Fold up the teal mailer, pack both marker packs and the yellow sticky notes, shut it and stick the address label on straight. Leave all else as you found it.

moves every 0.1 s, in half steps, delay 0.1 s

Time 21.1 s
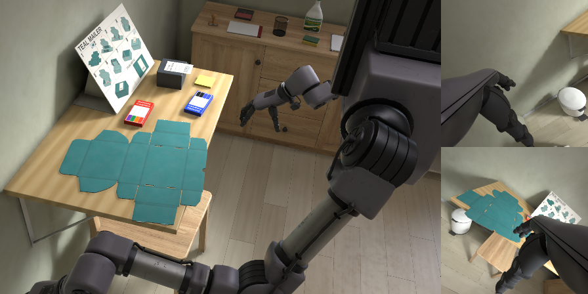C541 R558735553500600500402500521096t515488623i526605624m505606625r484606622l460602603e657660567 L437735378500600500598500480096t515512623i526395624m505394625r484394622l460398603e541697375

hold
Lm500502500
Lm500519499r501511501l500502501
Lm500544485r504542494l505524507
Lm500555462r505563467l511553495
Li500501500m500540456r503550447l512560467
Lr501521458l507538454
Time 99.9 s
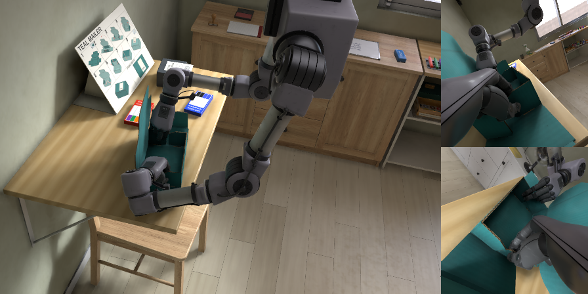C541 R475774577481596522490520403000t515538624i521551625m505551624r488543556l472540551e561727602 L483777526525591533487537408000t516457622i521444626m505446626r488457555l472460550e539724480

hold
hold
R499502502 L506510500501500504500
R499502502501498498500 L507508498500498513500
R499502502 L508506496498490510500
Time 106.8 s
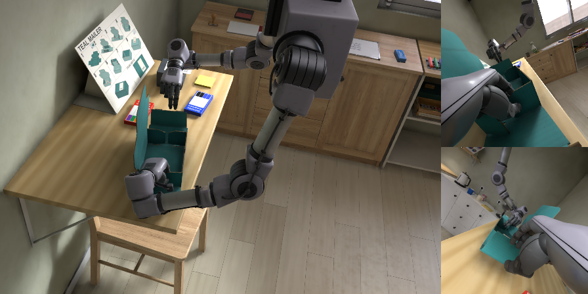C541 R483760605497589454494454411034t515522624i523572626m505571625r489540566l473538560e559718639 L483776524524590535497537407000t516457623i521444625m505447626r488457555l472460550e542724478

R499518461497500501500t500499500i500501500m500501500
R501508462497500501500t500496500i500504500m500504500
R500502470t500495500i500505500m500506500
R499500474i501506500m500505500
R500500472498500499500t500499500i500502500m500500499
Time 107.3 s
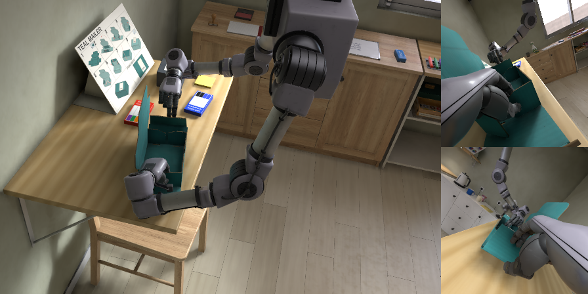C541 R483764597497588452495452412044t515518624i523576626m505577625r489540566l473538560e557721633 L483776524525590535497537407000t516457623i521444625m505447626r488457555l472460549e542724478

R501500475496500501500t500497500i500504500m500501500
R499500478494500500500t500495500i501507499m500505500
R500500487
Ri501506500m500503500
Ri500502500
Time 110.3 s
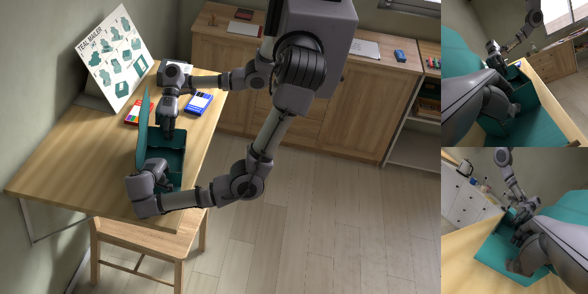C541 R482772576498594465495465407033t515524624i523572625m505572625r489540563l473538557e558725617 L483776524525590535497537407000t516457623i521444625m505447626r488457555l472460549e542724478

R502508507487498500500m500497499
R501506509480496501500t501503500
R500506511478494501500i500497500
R500506511478494501500m500497500
Rt500502500i500495499m500496499
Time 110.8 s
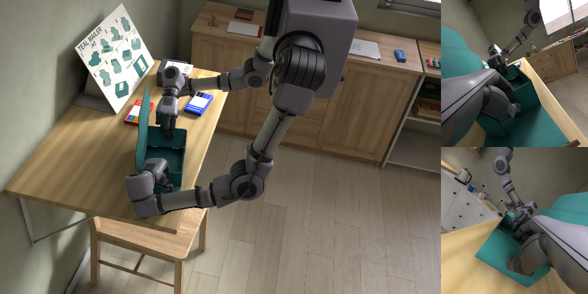C541 R482773578498588453497453412029t515527623i523571625m505572625r489540563l473538557e556725619 L483776524525590535497537407000t516457623i521444625m505447626r488457555l472460549e542724478

Rt500503500i500493499m500494499
Rt500505499m500493498r500500499
Rt500506499i499492499m500493498
Rt500508498i499491498m500492498l500501499
Rt500509498
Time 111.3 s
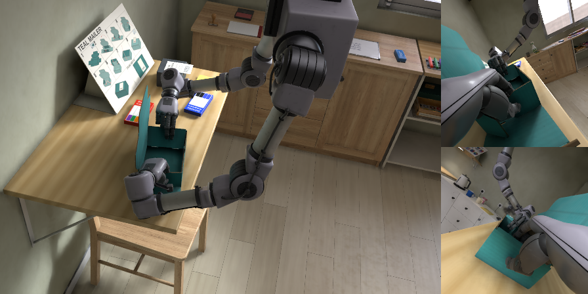C541 R482773578499586449499449414027t515529623i523571625m505571625r489540562l473538557e554724619 L483776524525590535497537407000t516457623i521444625m505447626r488457555l472460549e542724478

Rt500510498i499490498m500491498r500501499
Rt501510498m500492498
Rt501511497i499492498m500492497
Rt501512497i499491498m500492497l500500499
Rt501513496m500492497r500500499
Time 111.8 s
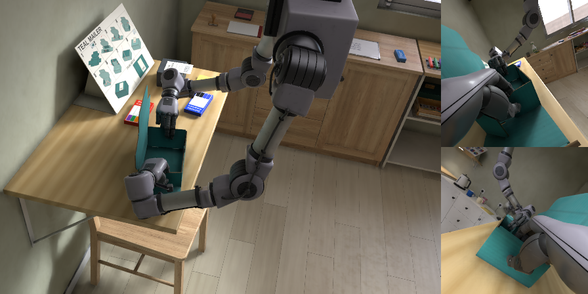C541 R482773578499586449499449414018t515533623i522565625m505565625r488541561l473539556e554724619 L483776524525590535498537407000t516457623i521444625m505447626r488457555l472460549e542724478

Rt501514496i499490497m500491497
Rt502516495i499489497m500490497
Rt502517494m500490496
Rt502518494i499488497m500489496r500500499l500500499
Rt502520493i499487496m500488495
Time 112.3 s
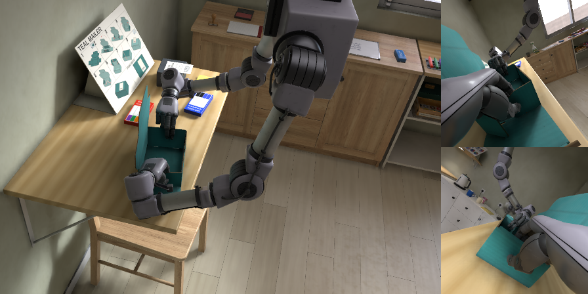C541 R482773578499586449499449414015t514534623i522564625m505564625r488541560l473539555e554724619 L483776524525590535498537407000t516457623i521444625m505447626r488457555l472460549e542724478

hold
Rt503522492i499486495m500487494
Rt503523491
hold
Rt503525490i499485494m500486493r500501499l500501499 Lt502484493i499512495m500510495l500500501
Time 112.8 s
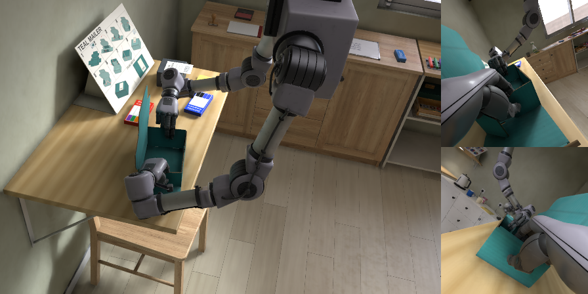C541 R482773578499586449499449414014t514534623i522563625m505563625r488541560l473539554e554724619 L483776524525590535498537407000t516457623i521444625m505447626r488457555l472460549e542724478

hold
Rt504527489i499484494m500485493
hold
Rt504528487i499483493m500484492r500500499
Rt504529487i499482493l500500499
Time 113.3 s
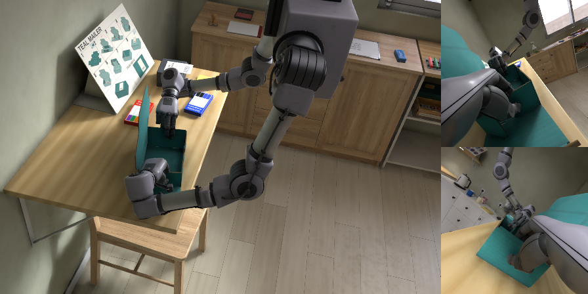C541 R482773578499586449499449414013t514535623i522563625m505563625r488542559l472539553e554724619 L483776524525590535498537407000t516457623i521444625m505447626r488457555l472460549e542724478

R499504502t504530486m500483492
R501510503
R502514501t505531485i499481492m500482491r500500499
R502518501502500501500
R501520498503500499500t505530485i498480491m500481490
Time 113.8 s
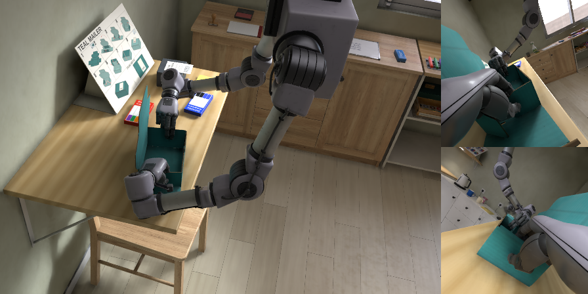C541 R482774579499586449499449414011t514537622i522562625m505563625r488542558l472539552e554724619 L483776524525590535498537407000t516457623i521444625m505447626r488457555l472460549e542724478

hold
R503512492505500498500i498480492m500482490l500501499
R501512492513502498500
R502512490520502499500t504527486i498480492m500482490r500501499
R502512488524500498500t506531483i499482493m500483492
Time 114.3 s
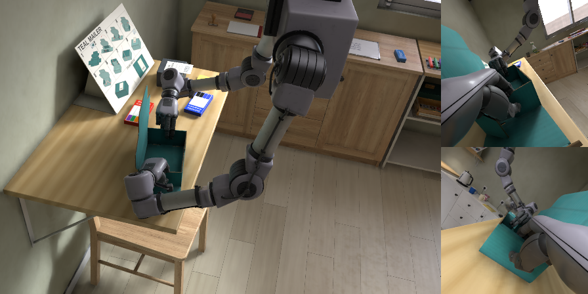C541 R482775579498589454499454411004t515541621i522560624m505560623r488542556l472540551e555724619 L483776525525590535497537407000t516457623i521444625m505446626r488457555l472460549e542724478

R502512488524500498500
R502512488524500498500
R503512486525498496500
R504510484527498497500
R503510486525498496500
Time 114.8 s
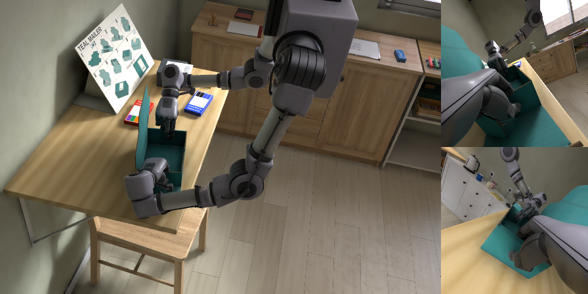C541 R482775579498596473498473404003t515542621i522560624m505560624r488542552l472540551e557725617 L483776525525590535497537407000t516457623i521444625m505446626r488457555l472460549e542724478

R505510491516498497500
Rt506534480i498479491m500480490
hold
hold
R504516495504500495500t506532481i498481492m500483491
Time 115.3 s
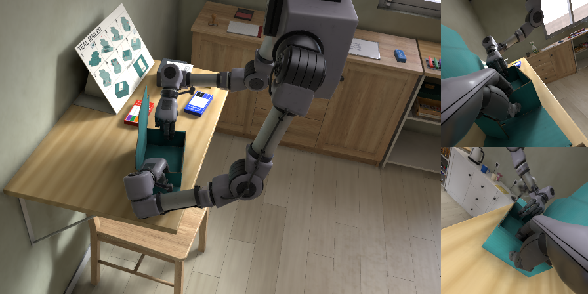C541 R482775578498599484498484401003t514541622i521559624m505559624r488542553l472540551e557726615 L483776525525590535497537407000t516457622i521444625m505446626r488457555l472460549e542724478

R504518495t505527487i499486495m500487494
R504522495505500498500t504522490i499488496m500488495
R506526496505500498500t504519492i499489496m500490496
R506530496505500498500t503517493i499490496m500491496
R507532494506500496500t502516494i499491497m500492497
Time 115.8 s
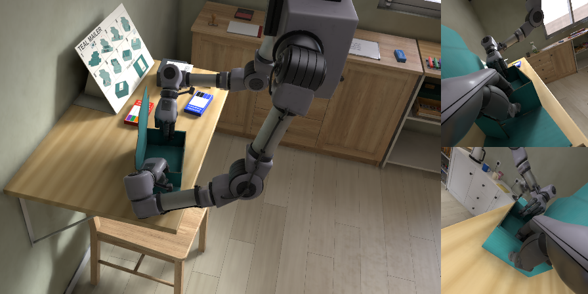C541 R482775578498599486499486401004t515540622i521558624m505558624r488543555l472540551e557726615 L483776525525590535497537407000t516457622i521445625m505446626r488457555l472460549e542724478

R506532496t502515495i499492497m500493497
Rt502514496i499493498
Rt502514495m500494498
Rt502514495
R507532498t502514495
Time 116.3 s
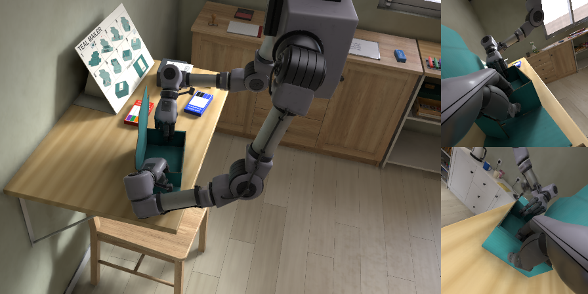C541 R481775578497599487499487401005t515538623i521558624m505558623r488543554l472540551e557726614 L483776525525590535497537407000t516457622i521445625m505446626r488457555l472460549e542724478

hold
Rt502513495i500494498m500495498
hold
hold
Rt501509498i500496499m500497499r500500501
